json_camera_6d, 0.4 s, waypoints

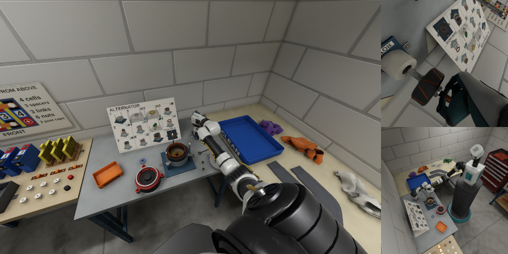R 58 -81 929, 20 -52 83, -98 -4 21, 1, tips 22 36 106, 18 58 108, 6 45 62, -10 42 56, -22 42 51. Base. Head -37 41. Camera 733, 0 -75 -67
{"arm": {"position": [0.058, -0.081, 0.929], "rotation": [0.078, 0.854, 0.514, -0.976, -0.041, 0.215], "gripper": 0.001, "thumb": [0.022, 0.036, 0.106], "index": [0.018, 0.058, 0.108], "middle": [0.006, 0.045, 0.062], "ring": [-0.010, 0.042, 0.056], "little": [-0.022, 0.042, 0.051]}, "base": [0.000, 0.000, 0.000], "head": [-0.647, 0.722]}

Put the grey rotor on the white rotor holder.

{"arm": {"position": [0.057, -0.075, 0.934], "rotation": [0.080, 0.855, 0.512, -0.976, -0.038, 0.216], "gripper": 0.000, "thumb": [0.021, 0.061, 0.087], "index": [0.025, 0.032, 0.088], "middle": [0.006, 0.044, 0.063], "ring": [-0.011, 0.043, 0.056], "little": [-0.021, 0.041, 0.052]}, "base": [0.000, 0.000, 0.000], "head": [-0.647, 0.721]}
